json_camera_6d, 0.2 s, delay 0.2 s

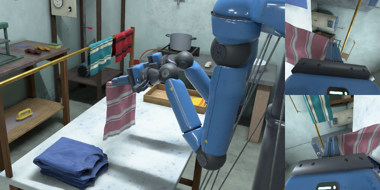R -25 -121 1408, -89 10 44, 24 93 27, 2. L -104 -53 1235, -89 10 44, -24 -93 -27, 2. Base. Camera 759, 5 -92 -39
{"right": {"position": [-0.025, -0.121, 1.408], "rotation": [0.384, -0.347, 0.855, 0.242, 0.932, 0.270], "gripper": 0.002}, "left": {"position": [-0.104, -0.053, 1.235], "rotation": [-0.385, 0.343, -0.857, -0.239, -0.934, -0.266], "gripper": 0.002}, "base": [0.000, 0.000, 0.000]}

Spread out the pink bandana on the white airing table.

{"right": {"position": [-0.025, -0.121, 1.408], "rotation": [0.385, -0.347, 0.856, 0.243, 0.932, 0.269], "gripper": 0.000}, "left": {"position": [-0.104, -0.053, 1.235], "rotation": [-0.384, 0.343, -0.857, -0.241, -0.933, -0.266], "gripper": 0.000}, "base": [0.000, 0.000, 0.000]}
